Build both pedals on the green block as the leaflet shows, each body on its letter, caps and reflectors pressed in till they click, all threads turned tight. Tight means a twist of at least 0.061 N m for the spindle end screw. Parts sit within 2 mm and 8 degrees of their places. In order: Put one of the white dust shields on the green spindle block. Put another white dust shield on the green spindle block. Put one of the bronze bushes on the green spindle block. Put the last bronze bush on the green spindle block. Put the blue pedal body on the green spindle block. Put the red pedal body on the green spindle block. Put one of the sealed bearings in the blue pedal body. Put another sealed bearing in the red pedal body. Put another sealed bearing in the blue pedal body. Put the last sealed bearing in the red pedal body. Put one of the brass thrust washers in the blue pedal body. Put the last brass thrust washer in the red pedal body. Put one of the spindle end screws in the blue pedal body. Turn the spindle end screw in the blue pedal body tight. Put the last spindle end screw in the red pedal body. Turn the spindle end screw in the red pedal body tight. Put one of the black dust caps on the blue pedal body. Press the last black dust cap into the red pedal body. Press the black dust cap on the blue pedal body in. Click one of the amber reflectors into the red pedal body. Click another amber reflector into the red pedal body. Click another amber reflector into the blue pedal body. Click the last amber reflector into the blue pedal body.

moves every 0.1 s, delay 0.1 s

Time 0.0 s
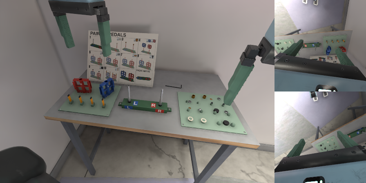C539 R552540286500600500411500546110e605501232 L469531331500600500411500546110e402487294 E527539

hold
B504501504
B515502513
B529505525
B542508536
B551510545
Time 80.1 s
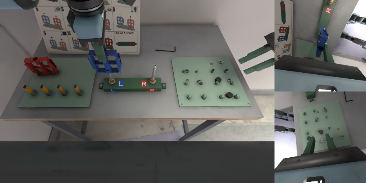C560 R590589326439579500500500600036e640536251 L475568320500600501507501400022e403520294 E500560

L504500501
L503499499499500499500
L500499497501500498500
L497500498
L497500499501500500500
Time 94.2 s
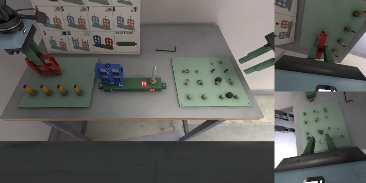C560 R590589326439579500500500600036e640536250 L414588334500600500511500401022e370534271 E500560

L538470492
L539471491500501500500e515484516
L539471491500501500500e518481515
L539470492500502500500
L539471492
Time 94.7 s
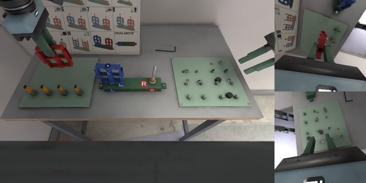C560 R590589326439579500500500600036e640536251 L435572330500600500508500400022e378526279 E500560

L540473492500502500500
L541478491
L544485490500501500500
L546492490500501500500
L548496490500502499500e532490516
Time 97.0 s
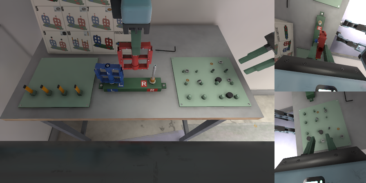C560 R590589326439579500500500600036e640536250 L499559316500600499501499400022e425514299 E500560

L518500504
L524501506501500500500
L526502506
L524502506
L517504504500501499500
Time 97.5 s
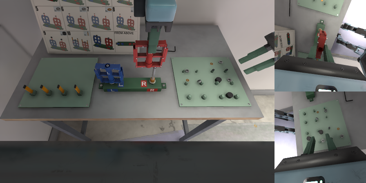C560 R590589326439579500500500600036e640536250 L510559319500600500501500400022e435514300 E500560

L510506502
L504507501
L501507501
L500506500
L500503500
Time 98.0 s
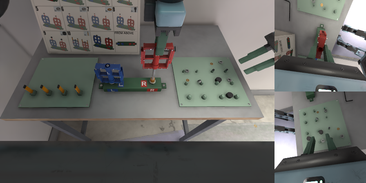C560 R590589326439579500500500600036e640536250 L514563320500600500500500400022e440516301 E500560

L500501500
hold
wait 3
L500501500
L500502500
L500504500
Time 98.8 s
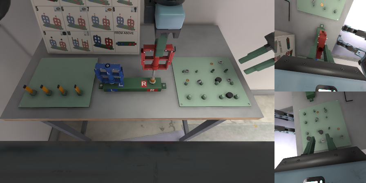C560 R590589326439579500500500600036e640536250 L514564320500600500500500400022e440517301 E500560

L500504500
L500505500
L500505500
L499505500
L499505500
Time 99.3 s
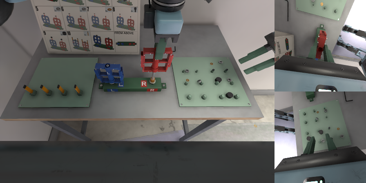C560 R590589326439579500500500600036e640536250 L514567320500600500500500400022e440518301 E500560

L500505500
L501504500
L500500500
hold
hold
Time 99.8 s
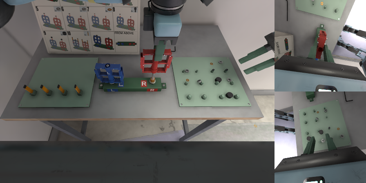C560 R590589326439579500500500600036e640536250 L514568320500600500500500400022e439519301 E500560

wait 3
L501501501500500501500
L502502502500500502500
L502502502
L502502501499500500500
L501502499499500498500
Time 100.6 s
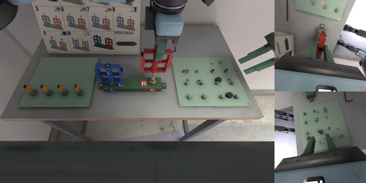C560 R590589326439579500500500600036e640536251 L514568321499600500500500400022e441519302 E500560

L499502497500500497500
L498502496501500498500
L497502496501500499500
L497502498501500500500
L497501501501500501500
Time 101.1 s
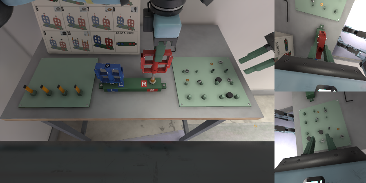C560 R590589326439579500500500600036e640536250 L514568319502600501500501400022e438519302 E500560

L499501503500500502500
L501501504500500503500
L503501504499500502500
L504501503499500501500
L503500501498500500500
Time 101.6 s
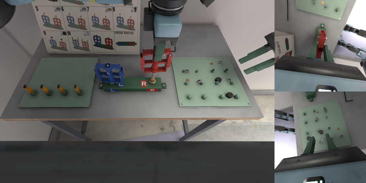C560 R590589326439579500500500600036e640536250 L514568321499600501500501400022e440519301 E500560

L502499498499500499500
L500499497501500498500
L497500498
hold
hold
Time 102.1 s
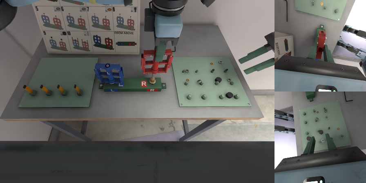C560 R590589326439579500500500600036e640536250 L514569320500600500500500400022e440519302 E500560

hold
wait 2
L500501500
L500503500
L500504500
L500505500
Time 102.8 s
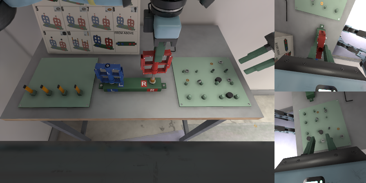C560 R590589326439579500500500600036e640536250 L514569320501600500500500400022e439520302 E500560

L500505500
L499505500
L499505500
L500505500
L500505500
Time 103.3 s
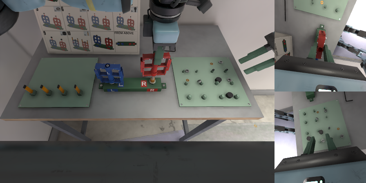C560 R590589326439579500500500600036e640536250 L514572320501600500500500400022e439521302 E500560

L500505499
L500505499
L500505500
L500505500
L500505500
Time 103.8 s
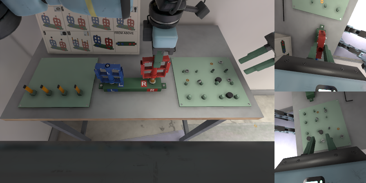C560 R590589326439579500500500600036e640536250 L514575320501600500500500400022e439523302 E500560

L500505500
L500505500
L500504500
L500504500
L500505500
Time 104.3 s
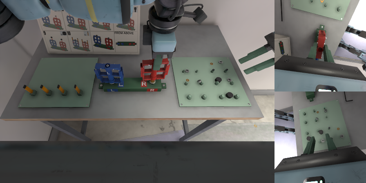C560 R590589326439579500500500600036e640536250 L514578320501600500500500400022e439524303 E500560

L500506500
L500505500
L500500500
hold
hold
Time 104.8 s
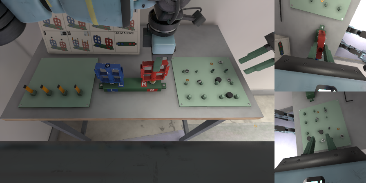C560 R590589326439579500500500600036e640536251 L514580320501600500500500400022e439525303 E500560

hold
hold
hold
L501501500500500502500
L502502500500500503500
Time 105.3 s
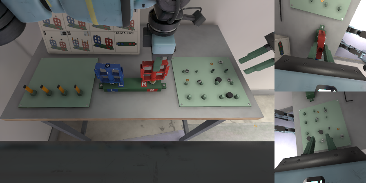C560 R590589326439579500500500600036e640536250 L514580320500600500500500400022e439525303 E500560

L501502501499500502500
L500502502497500499500
L498502501498500497500
L497502499500500496500
L497502498502500497500
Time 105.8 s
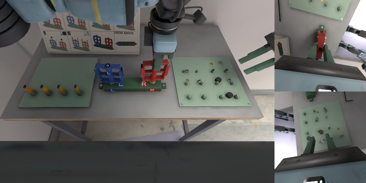C560 R590589326439579500500500600036e640536250 L514580321500600498500498400022e440526303 E500560

L498502497503500498500
L498502497503500500500
L498502498502500502500
L499501499501500504500
L501501500500500505500
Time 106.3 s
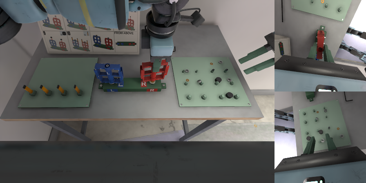C560 R590589326439579500500500600036e640536250 L514580320502600503500503400022e437525303 E500560

L502500501498500504500
L502499502496500502500
L501499502496500499500
L500500500497500497500
L499500499500500497500
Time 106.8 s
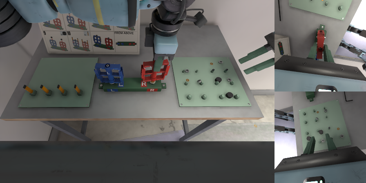C560 R590589326439579500500500600036e640536250 L514580320498600498500498400022e441525303 E500560

L498500498503500498500
hold
hold
hold
hold
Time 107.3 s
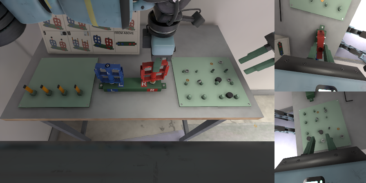C560 R590589326439579500500500600036e640536250 L514580320501600500500500400022e439526303 E500560

hold
L500501500
L500503500
L500505500
L500505500
L500505500
L500505499
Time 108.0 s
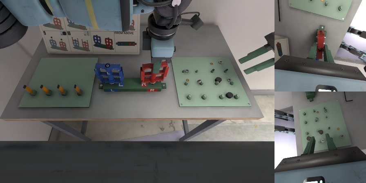C560 R590589326439579500500500600036e640536250 L514582320501600500500500400022e439527303 E500560

L500505499
L500506500
L500500500
hold
hold
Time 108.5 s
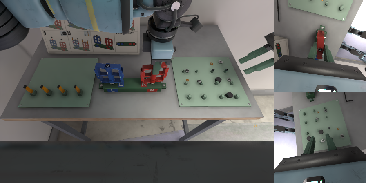C560 R590589326439579500500500600036e640536251 L514583320501600500500500400022e439527303 E500560

hold
hold
hold
R500501502501498498492 L500499500500504501500
R500503505502495496500 L500499500500508501500
R500505509503492493500 L500499500500510500500
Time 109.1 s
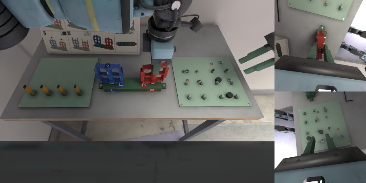C560 R590589326440580500499499600029e640536251 L514583320500600500498500400022e439527303 E500560

R500507511503490491500 L499499500500511499500
R499508513504488490500 L499499500500507500500
R499509515505487489500 L500500500500503500500
R500509515505486488500
R500509515505486488500 L500500500500500500514
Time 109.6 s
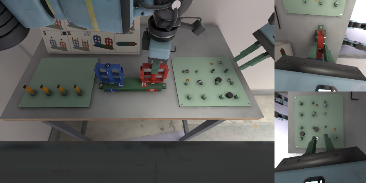C560 R590593332454589495478494597028e635535261 L514583320501600500483500401022e439528303 E500560

R500508515505487488500
R500508515505487489500 L500499499500500500522
R500508515505487489500 L500495499
R500508515504487488500 L500491500
R500508516504486488500e485494517 L497485500
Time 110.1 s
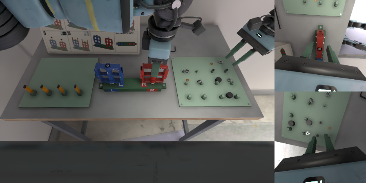C560 R590597340475597494453493588028e629533271 L514582320501600500483500401045e439527303 E500560

R500508516505486489500 L493481500500499500500
R500507515505488489500 L482482500
R501508513504490490500 L470488499500498500500
R500508510503492493500 L460493498500498500500
R499509506502495496500 L454496497499498500500
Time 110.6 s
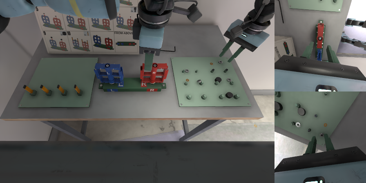C560 R590601349497600498432499574028e621532279 L506574320501600501485501401045e431523302 E500560

R500507502 L452498497499497500500
R500505500 L451498498500497501500
L451498498500498501500e456498485
R500501500 L452497497500498500500
L452498497499497500500
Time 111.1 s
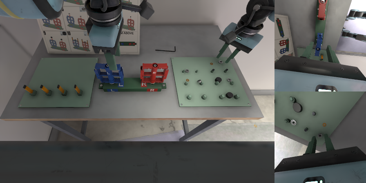C560 R590604350500600500429500571028e620533280 L481572318500600501489501401045e407523297 E500560

L452497498499497501500
L452498498
L452498497500498501500
L452498497500497500500e465502472
L451497497500497500500e466501469
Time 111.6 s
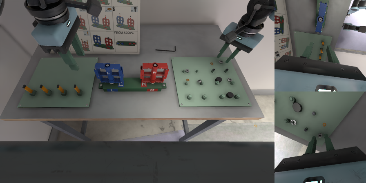C560 R590604350500600500429500571028e620533280 L454571317500600501494501400045e385525285 E500560

L451497498500497501500
L452499497499498501500
L455498498499498500500
L458498498500498500500
L468498498500498501500
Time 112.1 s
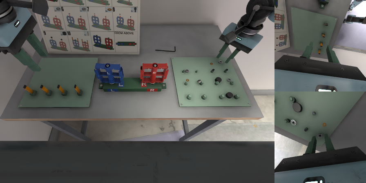C560 R590605350500600500429500571028e620533280 L428570315500600500499500400045e369528268 E500560

L480499499
L491500500
hold
hold
hold
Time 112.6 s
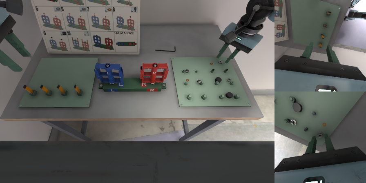C560 R590605350500600500429500571028e620533280 L419570315500600500500500400045e365529262 E500560

R500501500
R500503500
R500504500
R500505499
R500505499
R500506500
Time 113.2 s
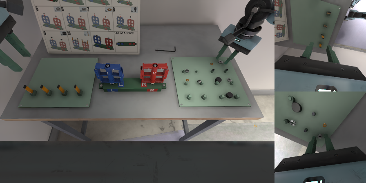C560 R590607350500600500429500571028e620533281 L419570315499600500500500400045e365529262 E500560

R500505500
R500505500500499500500
R500504499
R500503500
R500503500
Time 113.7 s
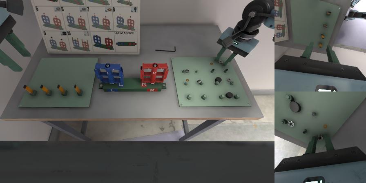C560 R590609350500600500429500570028e620535281 L419570315499600500500500400045e365529262 E500560

R500503500
R500500500
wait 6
R500499500
R500498500500500500472
hold
hold
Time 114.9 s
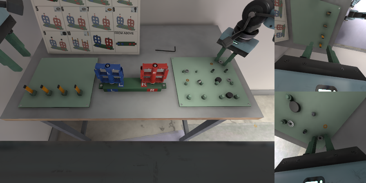C560 R590609350500600500429500570021e620535281 L419570315499600500500500400045e365529262 E500560

hold
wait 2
R500495500
R498490499
R492484498
R483481496500501500500
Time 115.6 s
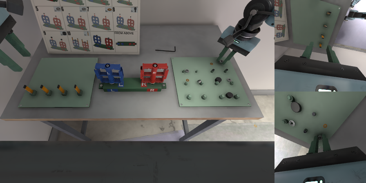C560 R590607350500600500429500570015e620534280 L419570315499600500500500400045e365529262 E500560

R472480493
R463481491
R458481490500501500500
R456482489e487487510
R455482489499501500500
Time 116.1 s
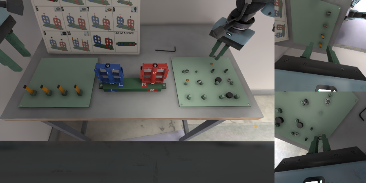C560 R574597346501600500430500571015e617529283 L419570315499600500500500400045e365529262 E500560

R456482489499501500500
R456482489
R456482489500501501500
R456482489
R456482490500501500500e474486512
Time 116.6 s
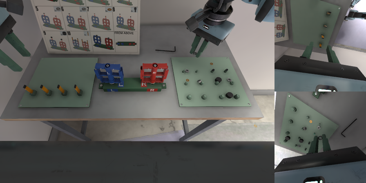C560 R550587340500600500431500573015e608523289 L419570315499600500500500400045e365529262 E500560

R455482490500501500500e473485511
R455482489500501500500e471487511
R455485489500501500500e469490511
R455489489499501500500e468493510
R454491489500501500500e466493509
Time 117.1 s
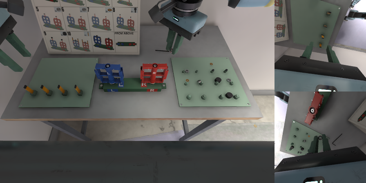C560 R526578334501600500433500574015e592517295 L419570315499600500500500400045e365529262 E500560

R453493489500501501500e464493508
R453495488500501501500
R453496489500501500500
R453496489500501500500
R453496489500501500500
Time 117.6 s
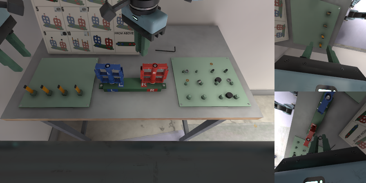C560 R500574328500600500434500575015e572514299 L419570315499600500500500400045e365529262 E500560

R457497489
R463499490500501501500
R474502493
R485505496
R493505498
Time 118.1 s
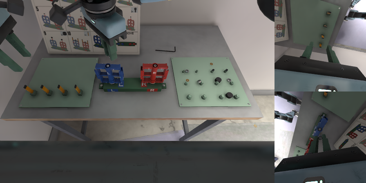C560 R479573323500600499435500576015e553514300 L419570315499600500500500400045e365529262 E500560

R498504498
R500502499
R500501500
hold
hold
hold
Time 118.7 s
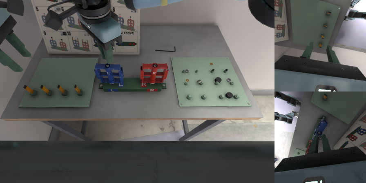C560 R477575322500600500435500576015e551515300 L419570315499600500500500400045e365529262 E500560

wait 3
R499501500
R499503499
R499504498
R499504498
R498505498
R498505498
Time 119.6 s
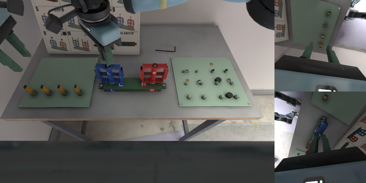C560 R477577321500600500435500576015e551516300 L419570315499600500500500400045e365529262 E500560

R499505498
R499505499
R499504499
R499504500
R500504500
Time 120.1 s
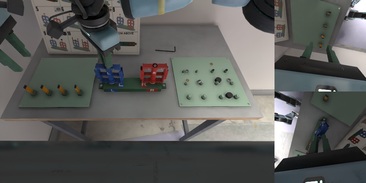C560 R476579320500600500436500576015e551517300 L419570315499600500500500400045e365529262 E500560

R500503500
R500503500
R500500500
hold
hold
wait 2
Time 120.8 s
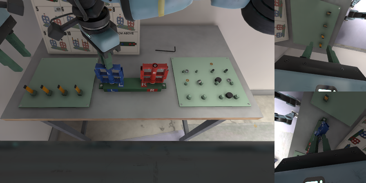C560 R476580320500600500435500576015e551518300 L419570315499600500500500400045e365529262 E500560

hold
R500501499
R499501498
R501501499
R502501501500500500500
R500500500
R499500499
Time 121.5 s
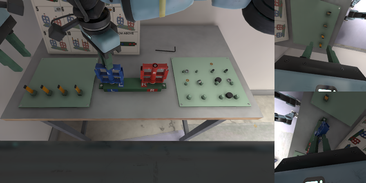C560 R476580320500600500435500576015e551518300 L419570315499600500500500400045e365529262 E500560

R500500500
R501500501
R500500500
R498500499
R499500500
R501500502
